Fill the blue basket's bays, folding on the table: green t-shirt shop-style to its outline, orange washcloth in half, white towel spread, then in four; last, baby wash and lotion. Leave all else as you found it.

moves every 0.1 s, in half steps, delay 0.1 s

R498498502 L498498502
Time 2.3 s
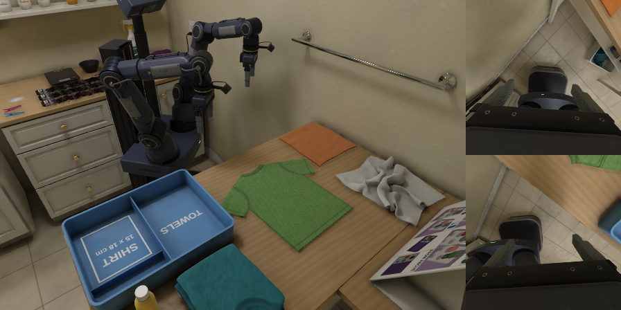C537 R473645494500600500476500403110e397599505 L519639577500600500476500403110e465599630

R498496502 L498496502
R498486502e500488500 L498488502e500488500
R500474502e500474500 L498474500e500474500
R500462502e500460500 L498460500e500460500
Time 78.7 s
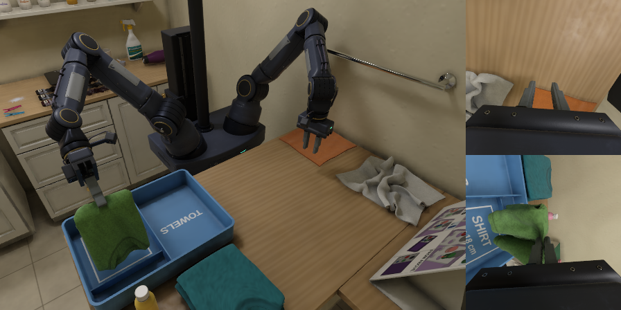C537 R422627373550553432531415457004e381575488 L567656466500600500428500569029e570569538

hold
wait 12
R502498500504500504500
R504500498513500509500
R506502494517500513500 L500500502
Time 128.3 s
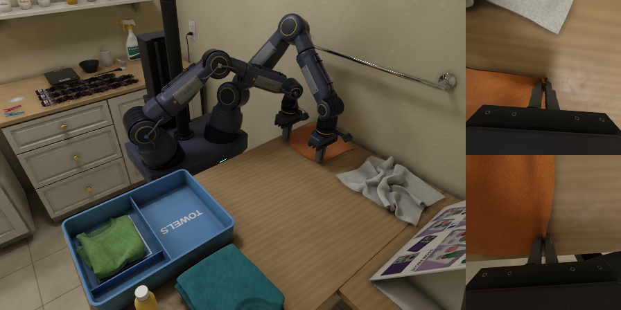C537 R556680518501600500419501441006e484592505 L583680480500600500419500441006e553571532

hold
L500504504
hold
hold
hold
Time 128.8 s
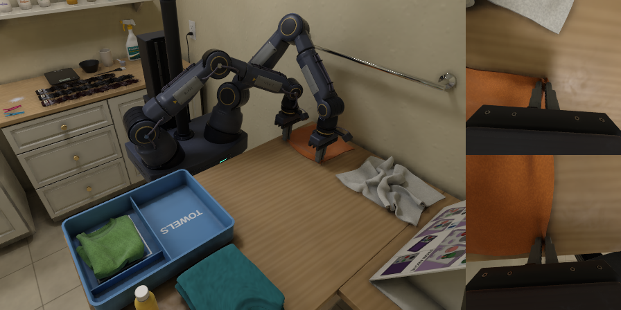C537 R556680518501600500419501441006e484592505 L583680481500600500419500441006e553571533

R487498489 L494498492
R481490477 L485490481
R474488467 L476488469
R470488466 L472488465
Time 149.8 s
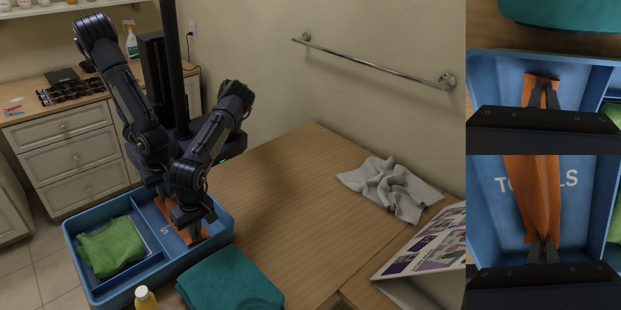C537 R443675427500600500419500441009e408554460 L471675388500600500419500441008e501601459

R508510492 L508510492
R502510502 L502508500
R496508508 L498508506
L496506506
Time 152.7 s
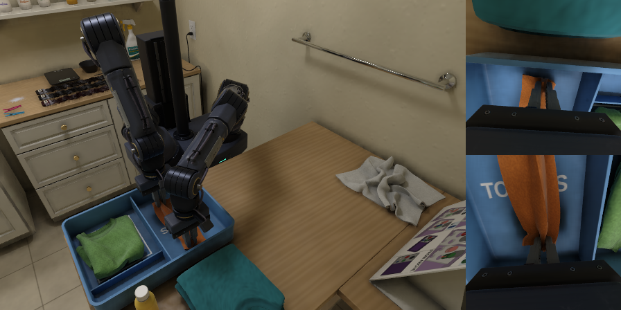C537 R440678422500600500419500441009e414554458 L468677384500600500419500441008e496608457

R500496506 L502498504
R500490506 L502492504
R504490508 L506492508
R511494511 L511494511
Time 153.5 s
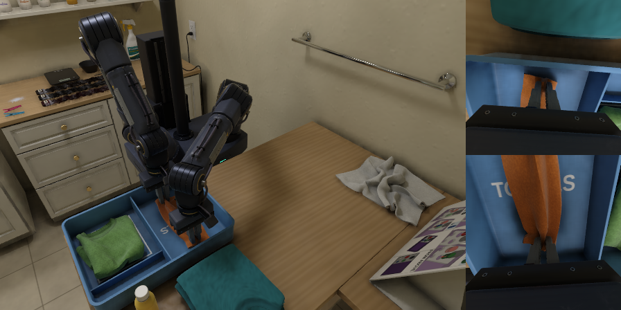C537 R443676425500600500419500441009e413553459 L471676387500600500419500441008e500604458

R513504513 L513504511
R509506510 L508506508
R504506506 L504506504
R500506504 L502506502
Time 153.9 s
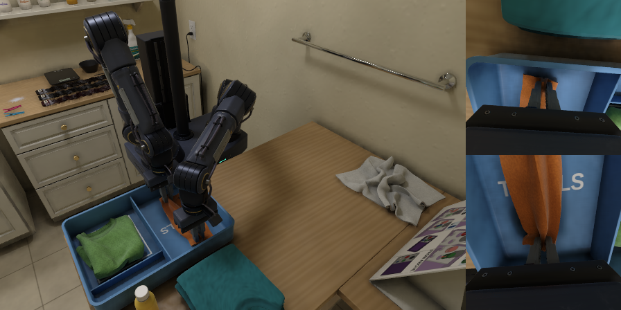C537 R445677427500600500419500441009e416553459 L473677388500600500419500441008e502602459

hold
hold
hold
R500502502500500500515 L500502502500500500515
R498502502500500500516 L500500502500500500517
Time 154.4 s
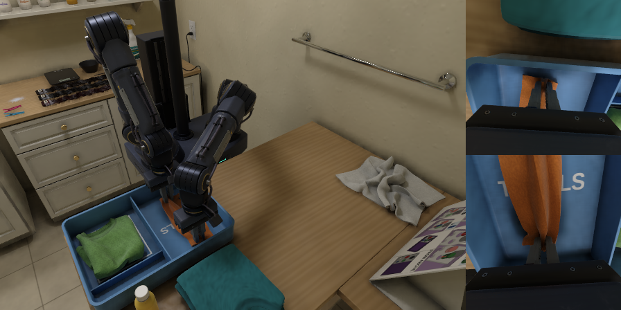C537 R445677427500600500419500441009e416553459 L473677388500600500419500441008e502602459

L500502500
R498502500500502500519 L498502500500500500517
R498502500
R498502500500500500509 L498500502498500500509
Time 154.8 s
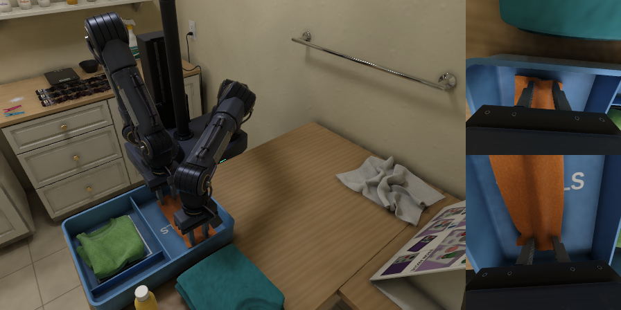C537 R445678426500600500419500441034e417553459 L473678388500600500419500441034e502603459

R498502500 L498502500
R498502500500500500509 L498502500500500500509
R496502500
R498502500498500500509 L498500502500500500509
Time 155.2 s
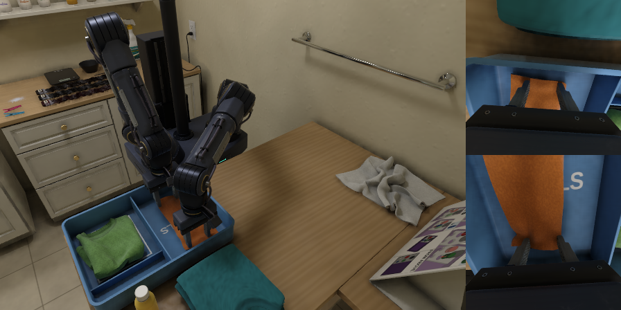C537 R444678426501600501419501441052e417553458 L473678387500600500419500441051e502603459

R498500500 L498500500
L498500500
R498496500 L498496502
R498490500 L498490502
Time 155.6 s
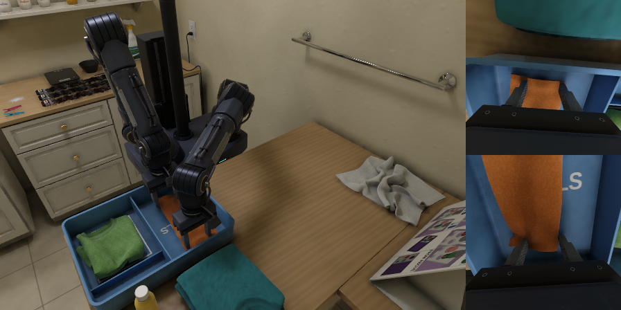C537 R444678426501600500419501441060e416553458 L472678387500600500419500441060e501603458

R500474502e471498514 L498474502
R500458502e443502517 L500458502
R500442502e398514506 L500440502
R500432504 L500432504
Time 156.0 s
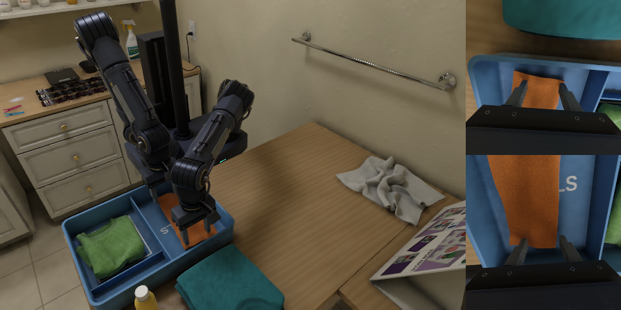C537 R444672426501600500419500441060e409553461 L472672387500600500419500441060e501602459

R504430506 L504428506
R506432508 L510430507
R506454506500500502500 L508456508
L504482506
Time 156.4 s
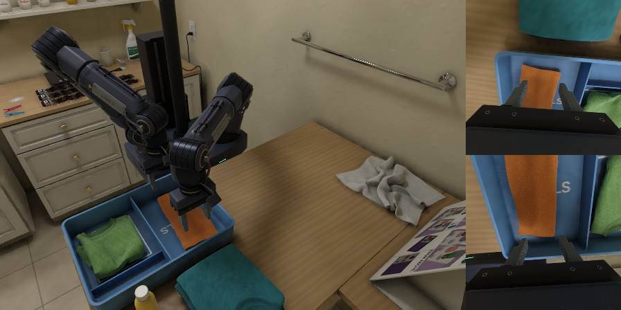C537 R445658427501600500419501441060e382563455 L473658388500600500419500441060e500597461

hold
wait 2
R500498504
L500500504
L502500506
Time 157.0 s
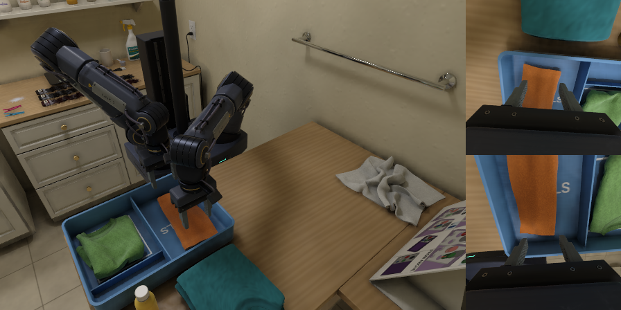C537 R445657427500600500419500441060e381563455 L474657388500600500419500441060e500596462

hold
hold
L500498502
hold
L504490506500504500503
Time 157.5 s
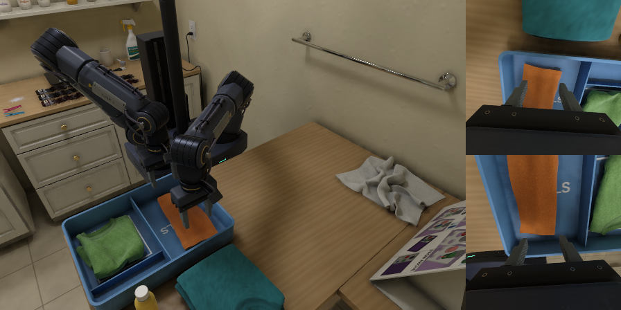C537 R445657427500600500419500441060e381563455 L474657388500600500419500441060e501596462

L513474513500508500500
L521460523500512500500
L530456530500512500500e537466524
L536460540500512500494
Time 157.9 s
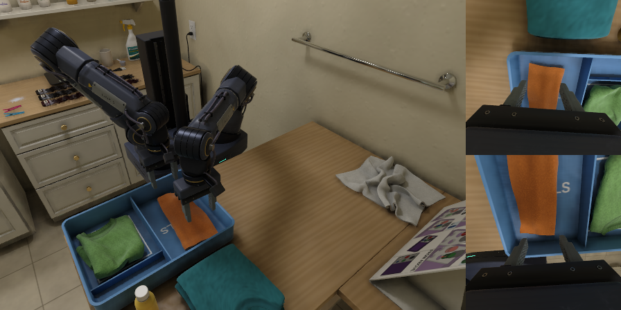C537 R445657427500600500419500441060e381563455 L477652391500600500416500446063e503592464

L541464546500512500500
L545466554500514500493
L549470559500514500500
L554472565500514500500
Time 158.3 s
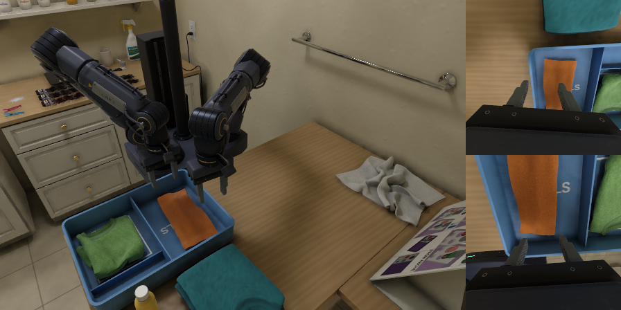C537 R445657427500600500419500441060e381563455 L485645400500600500411500454056e513583472

L554476569500512500500
R504490504498498498503 L554478573500512500500
R512476503496496496500 L556480579502512500500
R522468505496492494500 L556482581502512500496
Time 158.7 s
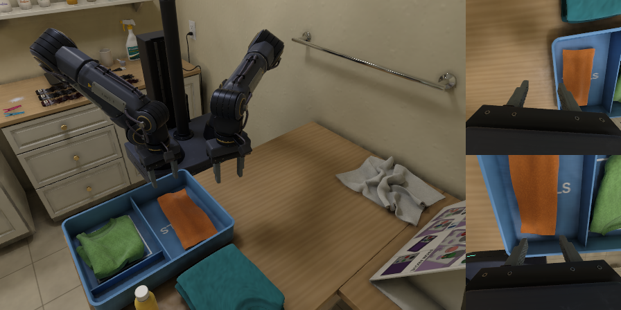C537 R446656427501600499420501440060e381563455 L497640414500600499407500462056e524573486

R532466508496492494496 L559484583500512500500e546470582
R545470512496492494494 L561486587500514500500
R553474513496492494500 L561488589502514500505
R557476513496490492493 L559490591502512500500
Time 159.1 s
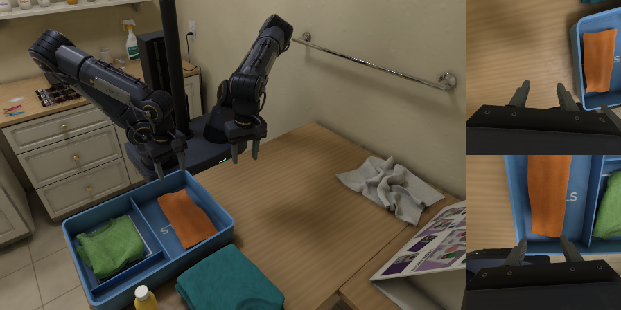C537 R453650428505600497423502436063e380564454 L509638432500600499404500471051e533566503

R561480515494490492500 L555490589502512500500
R565482515494492492500 L555492591500512500500
R571486516496492492500 L555494593500512500500
R575488516496492492500 L553494595502512500497
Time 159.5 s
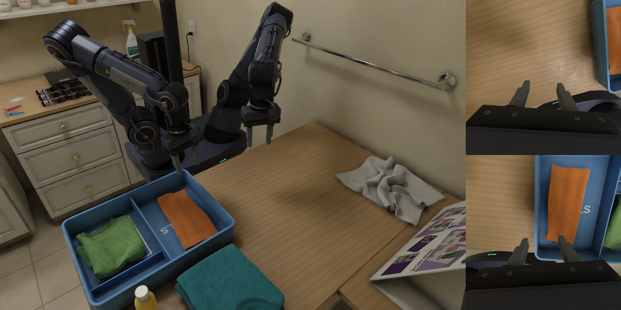C537 R468646431511599493428503430056e394557459 L522636453500600499402500481051e536560528

R575490518496492492500 L549494591502514500507
R579492520496492492497 L549496591500514500500
R579494520496492492507 L545498590500512500500
R583496520496490492500 L543498590502512500500
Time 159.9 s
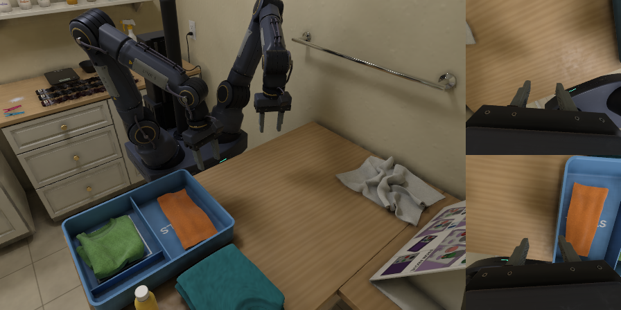C537 R485644435516598491432504426054e409552466 L533635471500600499400500490048e528557547

R585498519496490492500 L539498588502512500500
R585500519496492492500e576498532 L535500582500512500497
R585502519496492492500 L532500580500514498500
R585504521494492492500 L530500576502514498496
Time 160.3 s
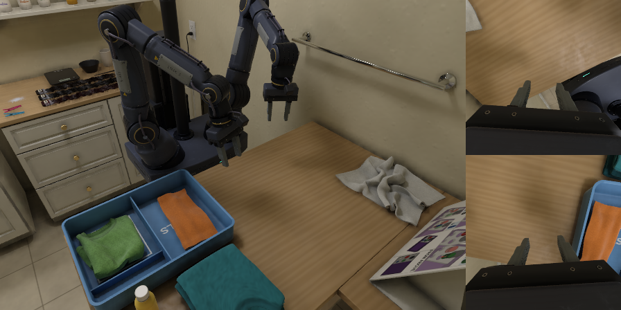C537 R501644438521597489437504423053e422552470 L540636486499600499400499498048e519556558

R585506519496492492500 L526500573502512500506
R587508521496492492497 L524500569502512500500
R587510521496490492500 L522500565500512500500
R585512521496490492506 L519500559500512500500
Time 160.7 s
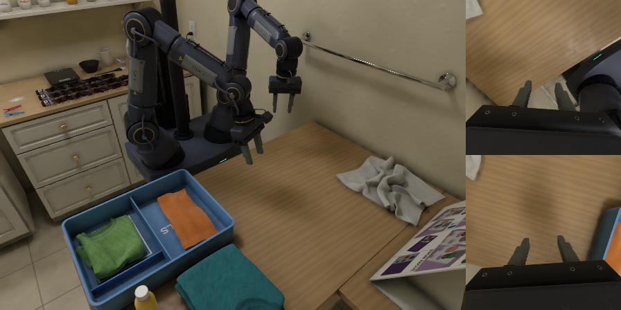C537 R521647443526596487443504418051e441554475 L546636503500600499400500509044e506557567

R585512521495492490500 L515500553500514500500
R585514521495492490500 L510500538502510498503
R583516522496492492500 L503500520
R581516520496492492500 L500500504502502500495
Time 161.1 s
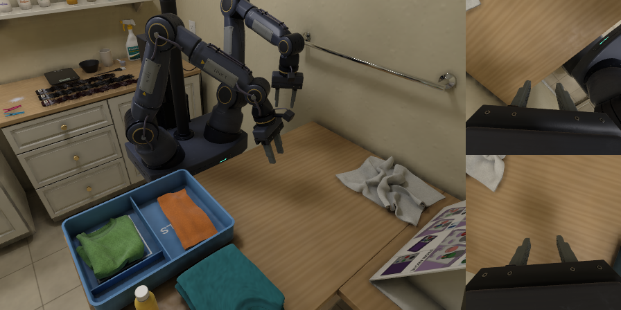C537 R537649447532594486447505415049e451558477 L549636510500600500401500515047e502558570

R579516520494492492500 L498498500
R577518520496490492497 L498498500500500500500
R575520520496490492507 L496498500
R571518518496492492500e551536513
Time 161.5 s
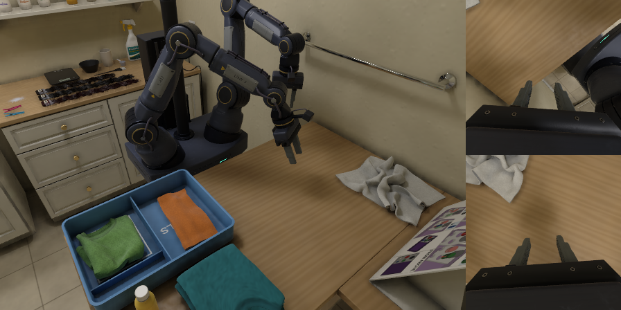C537 R554653451537592484453504412049e463564479 L549636511500600500401500516042e502558570

R569518518496492492500e549536515
R565518518496490492500
R563520517496490492500
R559520517496492492500
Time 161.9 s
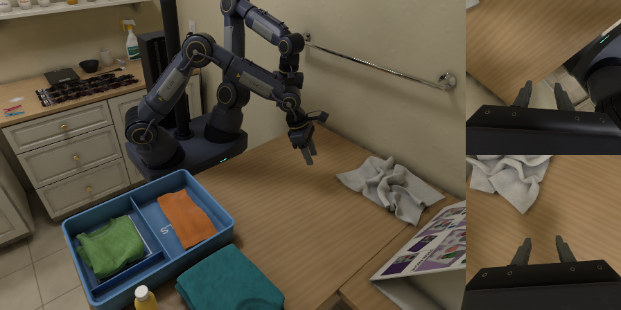C537 R569658454542589484459503409046e474572481 L549636511500600500401500516042e502558570

R555518515496492492500
R553518515495492490497
R549516515493492490507
R543516514494492492500
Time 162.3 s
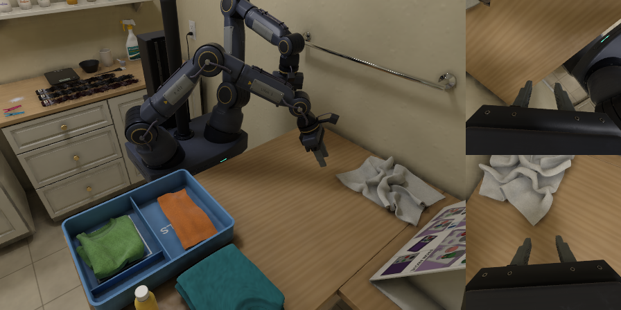C537 R581662457547586484464502407046e481579481 L549636511500600500401500516042e502558570

R539512512496490492500
R529508508498492494500
R512504503
hold
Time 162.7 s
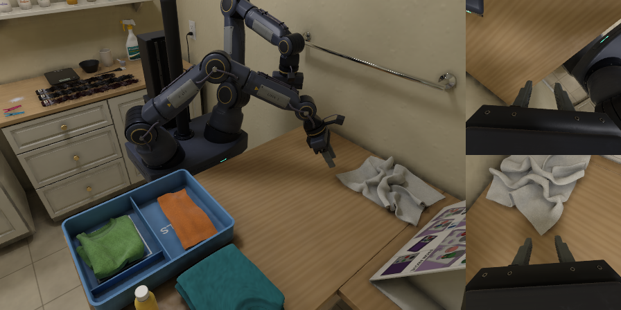C537 R588665460552584484470500405043e486585482 L549636511500600500401500516042e502558570

hold
R498498500500500500503
hold
hold
hold
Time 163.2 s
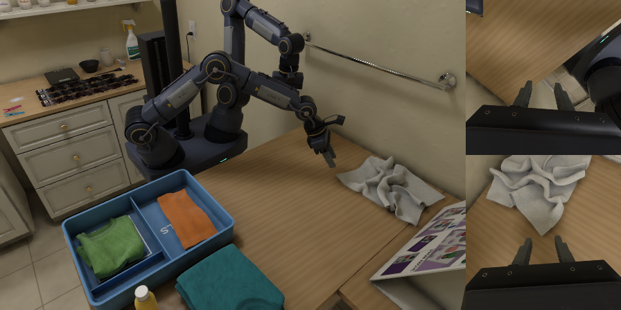C537 R588665459552584484470500405043e486585482 L549636511500600500401500516042e502558570

R498498502500500498496
hold
L496498498
R496496500500500500506
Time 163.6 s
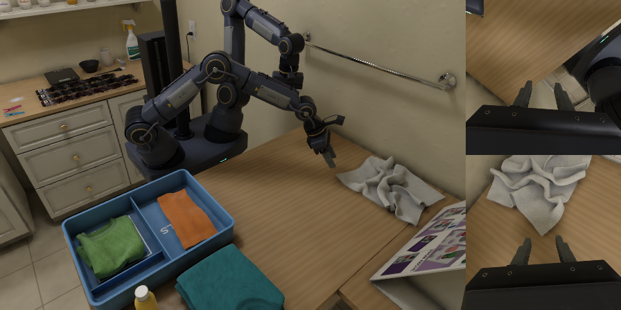C537 R588665460552584484470501405043e486585482 L549636511500600500401500516042e502558570

hold
R498498500
hold
hold
